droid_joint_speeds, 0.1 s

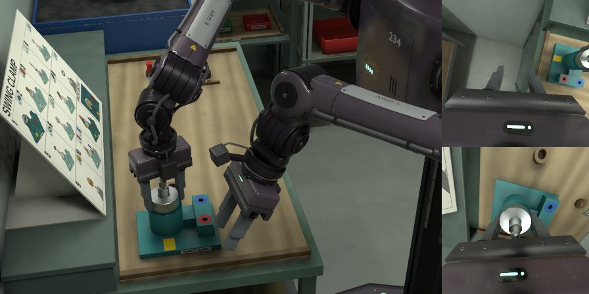R joints 110 1 -126 65 -65 33 57, 583 -32 100, 0 0 -100, -99 -13 0, 57. L joints 114 52 -104 115 -74 -9 -31, 537 196 188, 47 -3 -88, -6 -100 0, 46. Torso joints 728. Base. Camera 833 1047 1010, -26 -77 -58, -94 35 -3

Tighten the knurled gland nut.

[-0.18, 0.10, 0.37, -0.08, -0.31, -0.32, 1.30, 0.53, 0.00, 0.01, 0.00, 0.01, 0.00, 0.00, 0.00, 0.58, 0.000, 0.000, 0.000, 0.00]
